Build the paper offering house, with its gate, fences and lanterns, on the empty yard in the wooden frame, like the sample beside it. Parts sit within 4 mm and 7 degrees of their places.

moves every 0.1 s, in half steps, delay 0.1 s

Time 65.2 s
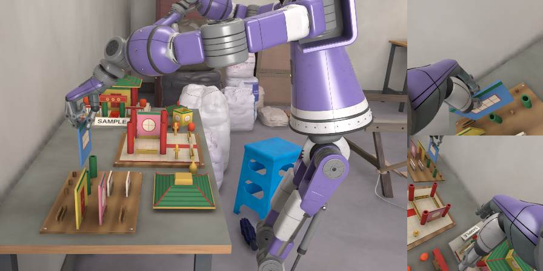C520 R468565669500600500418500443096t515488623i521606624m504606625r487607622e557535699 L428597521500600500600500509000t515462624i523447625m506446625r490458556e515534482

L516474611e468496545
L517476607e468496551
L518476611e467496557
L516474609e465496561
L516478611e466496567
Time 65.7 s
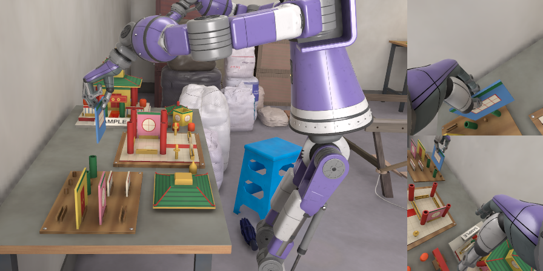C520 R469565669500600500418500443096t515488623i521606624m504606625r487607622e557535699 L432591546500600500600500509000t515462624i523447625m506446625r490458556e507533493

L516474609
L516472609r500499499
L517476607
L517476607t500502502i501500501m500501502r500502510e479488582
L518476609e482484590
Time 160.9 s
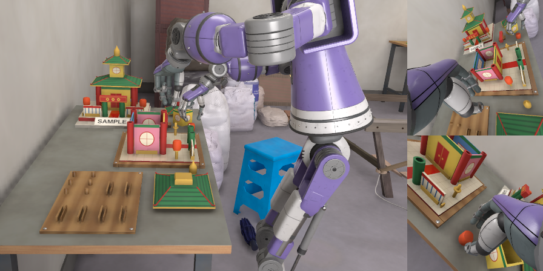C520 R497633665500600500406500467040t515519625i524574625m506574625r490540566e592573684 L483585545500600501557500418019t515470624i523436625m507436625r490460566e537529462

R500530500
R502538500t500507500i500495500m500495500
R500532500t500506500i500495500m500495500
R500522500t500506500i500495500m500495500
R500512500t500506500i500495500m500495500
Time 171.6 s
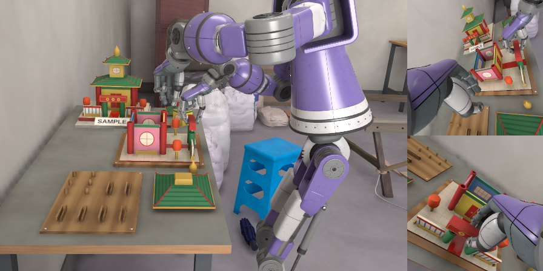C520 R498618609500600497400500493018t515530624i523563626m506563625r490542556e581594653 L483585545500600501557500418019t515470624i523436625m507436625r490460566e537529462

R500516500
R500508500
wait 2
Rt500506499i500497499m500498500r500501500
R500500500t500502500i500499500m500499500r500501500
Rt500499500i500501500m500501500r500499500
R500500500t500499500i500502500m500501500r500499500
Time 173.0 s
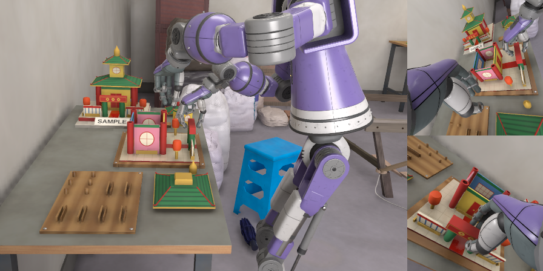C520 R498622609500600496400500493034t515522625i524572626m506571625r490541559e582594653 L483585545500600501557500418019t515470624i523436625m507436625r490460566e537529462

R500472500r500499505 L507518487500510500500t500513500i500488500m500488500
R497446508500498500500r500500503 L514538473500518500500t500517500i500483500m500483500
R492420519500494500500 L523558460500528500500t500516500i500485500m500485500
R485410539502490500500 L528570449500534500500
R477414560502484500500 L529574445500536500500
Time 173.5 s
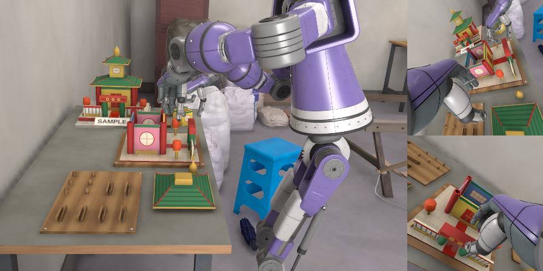C520 R497612611500600496400499492037t515521625i524573626m506573625r490540565e578593654 L486592540500600500546500411052t515486624i523419625m507419625r490460566e540530461

R469424577502480500500 L529578445500538500500
R463430586500478500500 L529584447498538502500
R464436590500478500500 L524590454498534502500
R466440587500478500500 L519594464500526500500
R464440590502478500500 L512588477500518500500e483528514
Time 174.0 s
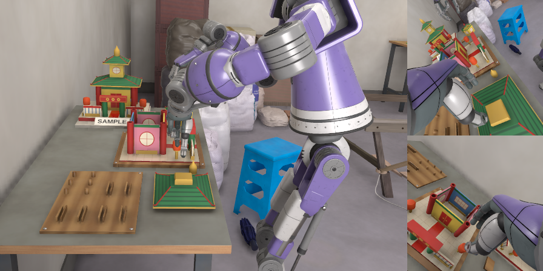C520 R490593629500600498403499475037t515521625i524573626m506573625r490540566e567584669 L493613527500600500517500401062t515492624i523415625m507415625r490460566e545533459

R464438590502478500500 L507570489e485522511
R466440587502478500500 L500540498
R466440587500478500500
R466438587500478502500e462450529
R466440587502478502500
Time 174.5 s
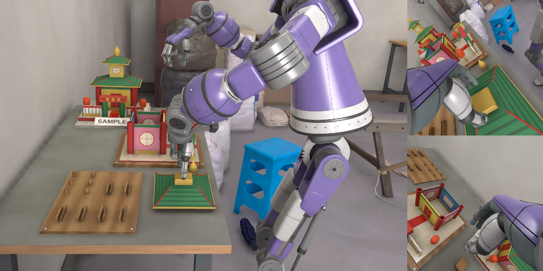C520 R480575654500600499411500455037t515521625i524573626m506573625r490540566e559571682 L495628524500600500509500400062t515492624i523415625m507415625r490460566e542539462

R469450577502480500500
R477462556502486500500
R487476535502492500500
R495490514
hold
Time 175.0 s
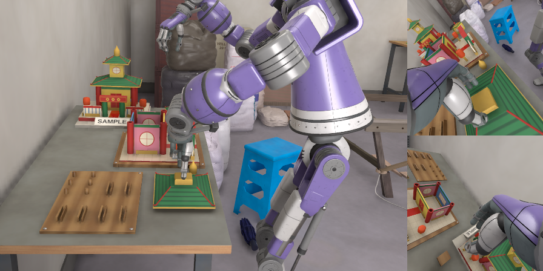C520 R474565669500600500418500443037t515521625i524573626m506573625r490540566e551560686 L495627524500600500509500400062t515492624i523415625m507415625r490460566e542539462

hold
hold
hold
L500512500t500495500i500503500m500503500
L500524498t500493500i500506500m500505500
L500528500
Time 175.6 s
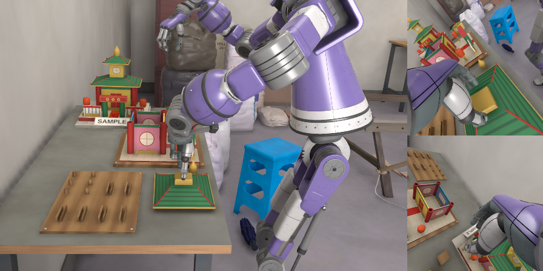C520 R474565670500600500418500443037t515521625i524573626m506573625r490540566e551560687 L495628524500600500509500400061t515491624i523415625m507415625r490460566e542539462

L500524500t500495500i500505500m500505500
L500516500t500496500i500505500m500505500
L500510500i500505500
Lt500501500i500499500m500501500
Lt500496500i500501500
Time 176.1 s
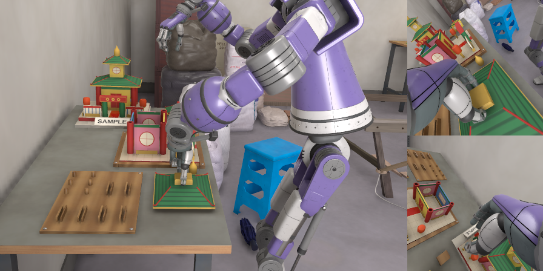C520 R474565670500600500418500443037t515521625i524573626m506573625r490540566e551560687 L495633524500600500509500400047t515485624i523423625m507423625r490460566e541542463

Lt501491500i500502500m499502500r500500497
Li500504500
Lt501492499i500505499m500505499r500500497
Lt500492499i500506499m500506499r500500497
L500498500
L500480500r500500497
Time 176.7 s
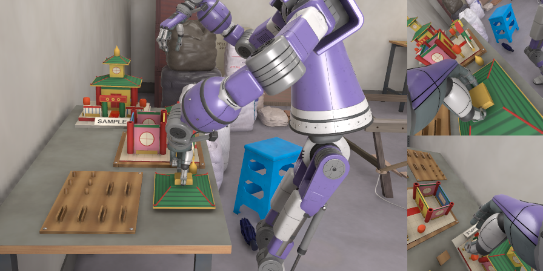C520 R474565670500600500418500443037t515521625i524573626m506573625r490540566e551560687 L495633524500600500509500400045t515483624i524423625m506423625r490460561e541542463

L500456500m500504499r500499497
L498424502
L497400508
L488394525r500499498
L480402546e486474501
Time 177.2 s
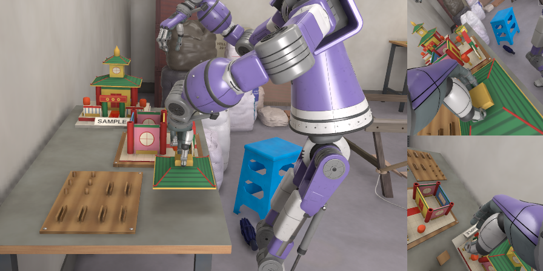C520 R474565669500600500418500443037t515521625i524573626m506573625r490540566e551560687 L494617525499600500509500400045t515483624i524423625m507423625r490459558e544536460

L468422573e455488518
L462448590t501491499i499505500r500499499
L457468602
L455474604500502500500
L453478609
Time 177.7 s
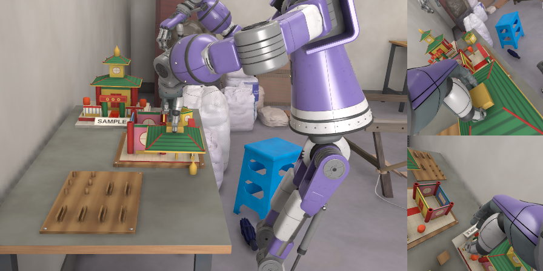C520 R474565669500600500418500443037t515521625i524573626m506573625r490540566e551560687 L485601545500600500509500400045t515483624i524423626m507423625r490457556e533534465

L455480606
L453480608e425504579
L455480606e431498582
L455480606e437498588
L457482606e442500591
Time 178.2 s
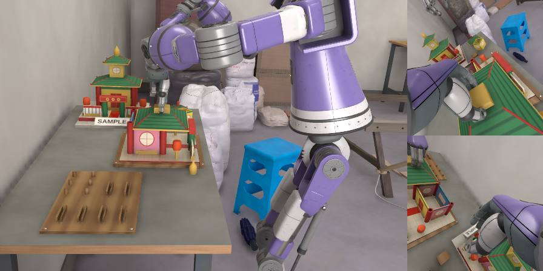C520 R474565670500600500418500443037t515521625i524573626m506573625r490540566e551559687 L474596570500600500508500400045t515483624i523423626m507423625r490457556e513536485

L453478607e448498597
L455482604e457498600
L455492602e465502603
L460512594e475510601
L473532563e488518571
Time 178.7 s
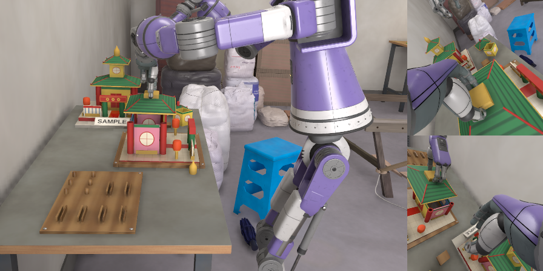C520 R474565670500600500418500443037t515521625i524573626m506573625r490540566e551560687 L462593600501600500508499400045t515483624i523423626m507423625r490457556e500536510

L487540529
L496532504
hold
hold
hold
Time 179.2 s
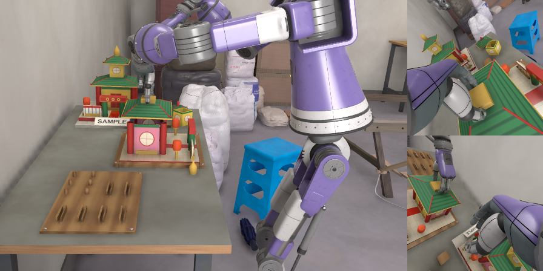C520 R474565669500600500418500443037t515521625i524573626m506573625r490540566e551560687 L459599606500600500508500400045t515483624i523423626m507423625r490457556e499540521

L500504500
L498508500500500498500
L498516500
L498520500
L500522500
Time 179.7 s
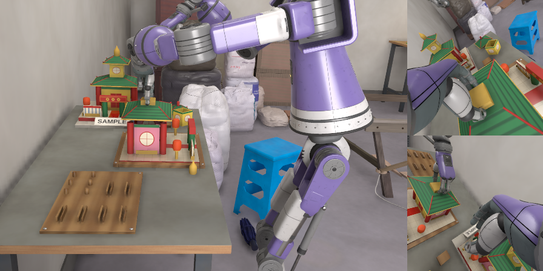C520 R474565670500600500418500443037t515521625i524573626m506573625r490540566e551560687 L459601606501600500508500400045t515483624i523423626m507423625r490457556e499541521

L500520500
L500514500
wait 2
Lt500493499i500504499m500503499
L500498500t500498500i500501500m500501500
Lt500501500i500499500m500499500
Lt500501500i500498500m500499500
L500500500t500502500i500498500m500498500
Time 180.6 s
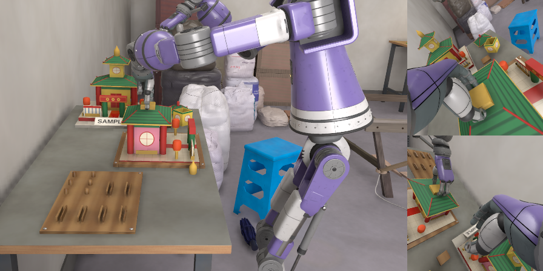C520 R474565670500600500418500443037t515521625i524573626m506573625r490540566e551560687 L459604606501600500508500400048t515485624i524422626m507422625r490457556e499543522

Lt500502500i500497500m500497500
Lt500505500i500494500m500494500r500501502
Lt500507500i500493500m500493500r500501505
Lr500501505
R500504502t500497500i500503500m500503500 L500496500r500501506
R505520508500498500500t500492500i500508500m500509500 L500480500r500501505
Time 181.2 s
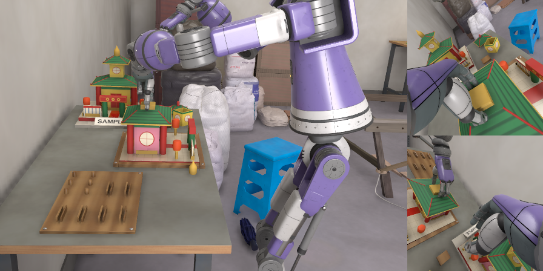C520 R474565670500600500418500443037t515521625i524573626m506573625r490540566e551560687 L459604606501600500508500400062t515492624i524415626m507415625r490458560e499543522

R511542515500494500500t500486500i500513500m500514500 L503464492500498500500r500501504
R520568524500490500500t500486500i500513500m500514500 L513450469500492500500
R525586530500490500500 L525452440500484500500e509464417
R527598534500490500500 L531462417500480500500r500500501e519464396
R527602536500488500500 L538476404500476500500e531472391
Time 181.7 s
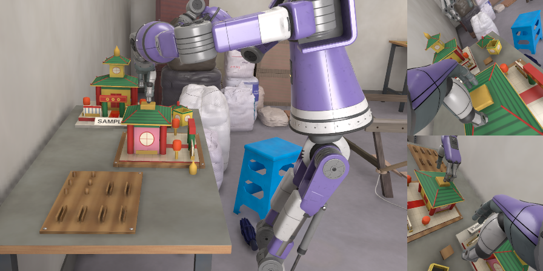C520 R477578674500600500421500439068t515505625i524588626m506589625r490540566e558564687 L461596600500600500514500401064t515493624i524414626m507414625r490460565e500538513

R527600534500488500500 L540486402500476498500e541482394
R527598534500488500500 L538482402500476500500e549480399
R527602532500488500500 L538484402500478500500e556482405
R523602530502490500500 L538484402500476500500e562482410
R518606523502492500500 L539486400500476498500
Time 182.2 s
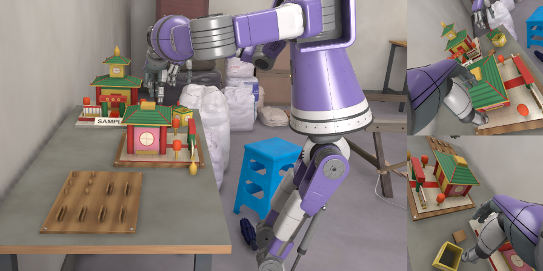C520 R484603683500600499428499431071t515504625i524589626m506590625r490540566e568571685 L471590575499600500534501406064t515493624i524414626m507414625r490460566e511532486

R511598515 L540484402500476498500
R507576507 L538484404500478498500
R502548504 L534486413500480500500
R502524500 L524490434498484500500
R500508500500498500500 L516494456498490498500
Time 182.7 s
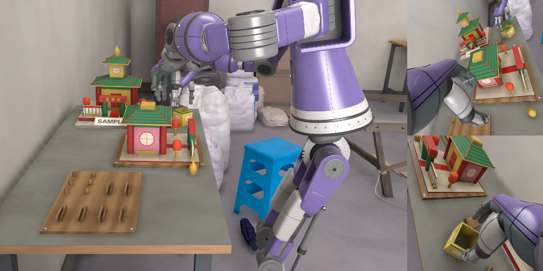C520 R487625686500600500430500428071t515504625i524589626m506590625r490540566e569575681 L481586551499600501553501415064t515493624i524414626m507414625r490460566e531528466

L508496479500494498500
hold
hold
R500514500i500501500m500499500
R500530502t500504500i500497500m500495500
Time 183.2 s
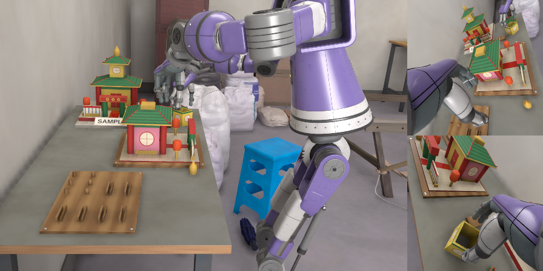C520 R487626686500600500431500428071t515504625i524589626m506590625r490540566e569575681 L483585545500600501557500418064t515493624i524414626m507414625r490460566e536527462

R500538500
R500532500m500495500
R500522500t500503500i500497500m500495500
R500512500t500503500m500495500
Rt500503500i500497500m500495500
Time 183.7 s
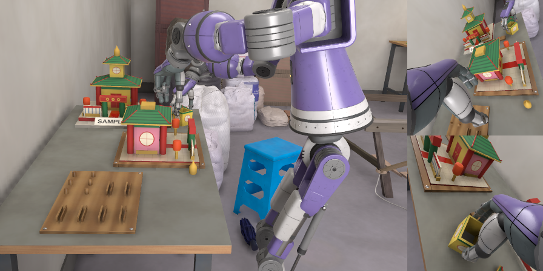C520 R487633687500600499431500428062t515508625i524586626m506584625r490540566e568577679 L483585545500600500557500418064t515493624i524414626m507414625r490460566e536527462

Rt500503500i500497500m500495500
Rt500499500i500496500m500499500
hold
Ri500496500m500501500
Ri500495500
R500498500i500494500
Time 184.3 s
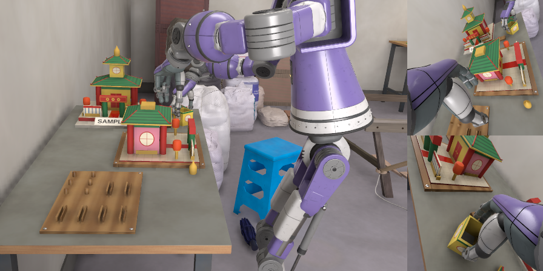C520 R487634686500600500431500428057t515508625i524581626m506580626r490540566e568577679 L483585545500600500557500418064t515493624i524414626m507414625r490460566e536527462

R500482500t500502500i500499500m500498500
R500460500t500508500i500499499m500496499r500500499
R497430490500504500500t501511500i499498499m500495499r500500497
R492410477500506500500t501509499i499496499
R486408455500512500500t501509499i499495499m500495499r500500497
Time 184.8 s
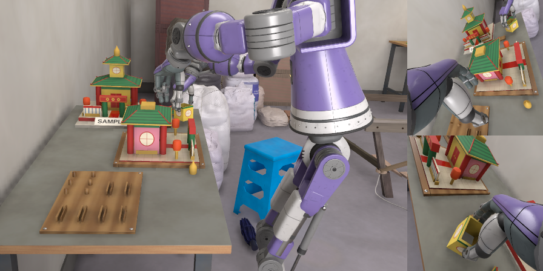C520 R487626686500600500430500428054t515509625i524579625m506579625r490540564e569576681 L483585545500600500557500418064t515493624i524414626m507414625r490460566e536527462

R478416436500516500500r500500497e500504496
R473434418500520500500t500508500e490514483
R468448408500524500500r500500497e482518476
R468456404498526500500e475520472
R467458400498526500500i500496500r500501497e467520467
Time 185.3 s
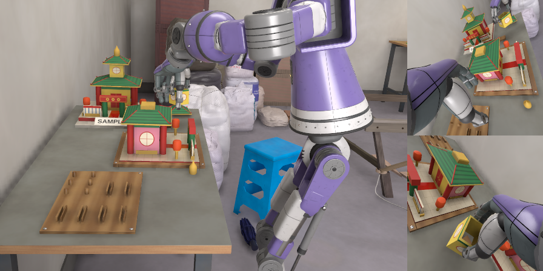C520 R481607669500600501420500440053t515509624i523578625m506578625r490540560e569577679 L483585545500600500557500418064t515493624i524414626m507414625r490460566e536527462

R465456401498526500500e456518462
R465458403498526500500e450516458
R467460402498524500500r500501499e446514453
R467458402500524500500e439512447
R467456400500526500500
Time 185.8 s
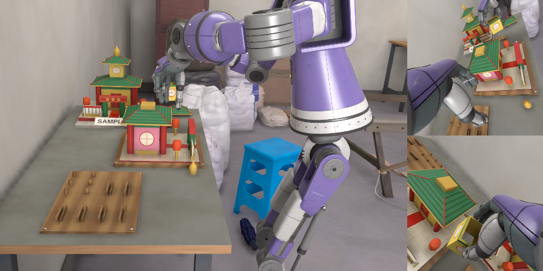C520 R473596644500600500409500459053t515509624i524578625m506578625r490541557e558581669 L483585545500600500557500418064t515493624i524414626m507414625r490460566e536527462

R467458400500526500500r500501499
R467458400500526502500
R467460400500526502500
R468474406500524500500
R470490412500522500500e452486438
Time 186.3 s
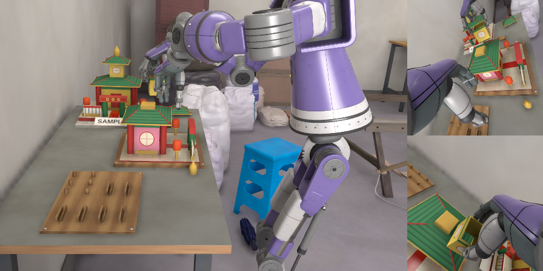C520 R464585619500600500402500481053t515509624i524578625m506578625r490543556e541581652 L483585545500600500557500418064t515493624i524414626m507414625r490460566e536527462

R481516439500514500500e477490472
R492534473500508500500e500500498
R498528496
R500514500
R500500500
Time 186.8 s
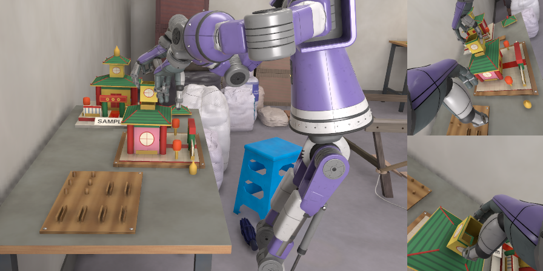C520 R460588606500600500400500493053t515509624i524578625m506578625r490543556e535580645 L483585545500600500557500418064t515493624i524414626m507414625r490460566e536527462

hold
R500500500
R498502498502498500500
R496504496504498502500
R496504496506498501500
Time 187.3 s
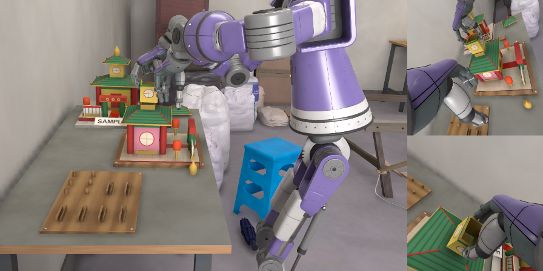C520 R460589606500600501400500492053t515509624i524578625m506578625r490543556e535580645 L483585545500600500557500418064t515493624i524414626m507414625r490460566e536527462

R496506496506498499500
R498508498504498500500
R498514498
R500518500
R500520500
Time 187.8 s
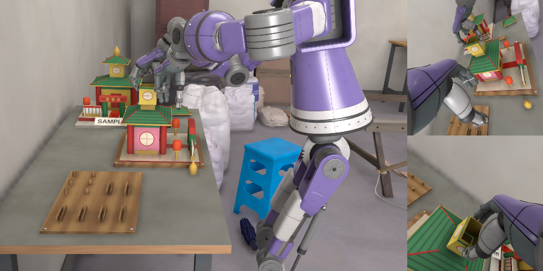C520 R459591605499600504400500491053t515509624i524578625m506578625r490543556e535580645 L483585545500600500557500418064t515493624i524414626m507414625r490460566e536527462

R500520500
R500518500
R502512500
hold
R500502500
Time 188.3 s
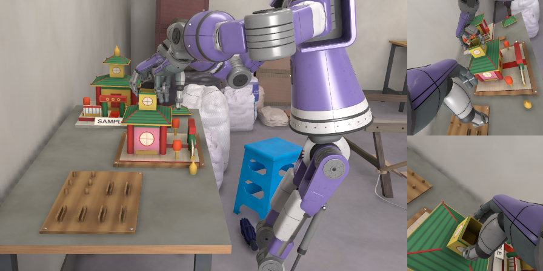C520 R459595605499600504400500491053t515509624i524578625m506578625r490543556e537581645 L483585545500600500557500418064t515493624i524414626m507414625r490460566e536527462

hold
Rt500507500i500497500m500497500
R500500500t500502500i500499500m500499500
Rt500499500i500501500m500501500
R500500500t500499500i500501500m500501500
Rt500498500i500502500m500502500
Rt500498500i500503500m500503500
R500496500t500494500i500507500m500507500r500499502
R500484500t500494500i500510500m500510500r500499505
R500470500t500497500r500499505
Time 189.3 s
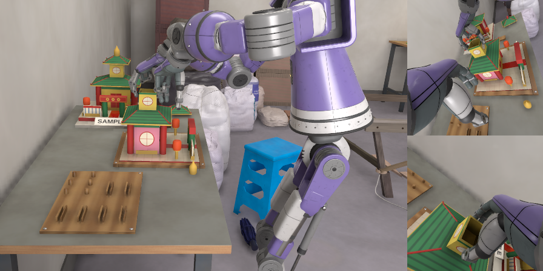C520 R459595605500600504400500491062t515505625i524583625m507582625r490542556e537581645 L483585545500600500557500418064t515493624i524414626m507414625r490460566e536527462

R500462500m500505500r500499506
R500462500r500499505
R500476500r500499504
hold
Rr500500502
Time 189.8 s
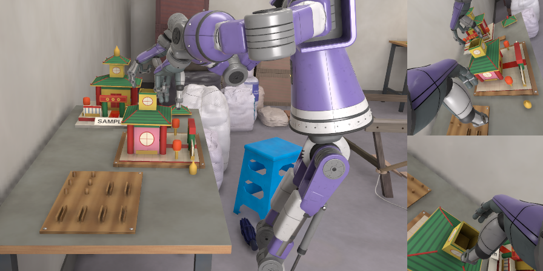C520 R459587605499600504400500491073t515502624i524590625m507591625r490540565e533579644 L483585545500600500557500418064t515493624i524414626m507414625r490460566e536527462

Rr500500501
R500496502t500502500i500497500m500497500
R501482510t500508500i500492500m500492500
R504472524t500511500i500488500m500488500
R509490555500498500500t500511500i500488500m500488500
R516518589t500510500i500488500m500488500
R520538611498496500500t500510500i500488500m500488500
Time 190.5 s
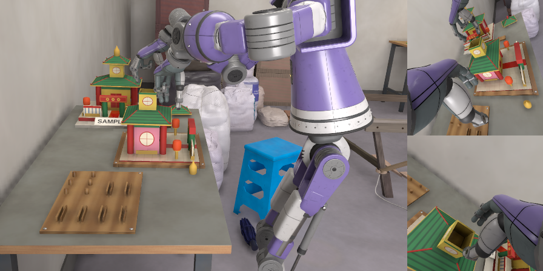C520 R459583608499600504400500491055t515511625i524581625m507581625r490540566e534578648 L483585545500600500557500418064t515493624i524414626m507414625r490460566e536527462

R520540611498496500500t500510500i500495500m500493500
R520542611498496498500t500510500i500494500m500495500
R520542611t500501499m500498499
R520544611500498500500t500505499i499493499m500494499r500500498
R520544609500496500500t500499500i500499500m499500500r500499500
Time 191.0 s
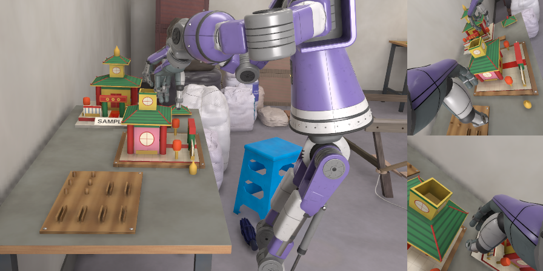C520 R465594638500600503401500487027t515526624i524567626m507568625r490540566e550580665 L483585545500600501557500418064t515493624i524414626m507414625r490460566e536527462

R520544611t500505500i500499500m500499500r500500499
R520542611498498500500t500500501i500502500r500500501
R520542609498498500500t500502500i500500499m500499500
R520544613500496500500i500501500m500500501
R520542609500496500500
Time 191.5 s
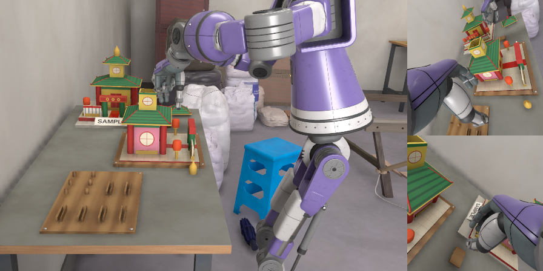C520 R470605666500600502401500485023t515527625i524565625m506565625r490540566e564577678 L483585545500600501557500418064t515493624i524414626m507414625r490460566e536527462

R520542611
R520542611498498500500
R520544611500496500500m500500499
R520542611500496500500
R520542611500496500500
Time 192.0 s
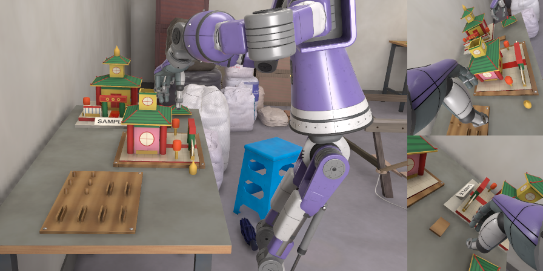C520 R474614691500600500402500482022t515528624i524566625m506566626r490540566e570572684 L483585545500600501557500418064t515493624i524414626m507414625r490460566e536527462

R520542609
R519540605500498500500
R515532583
R511524559
R507514532502498498500
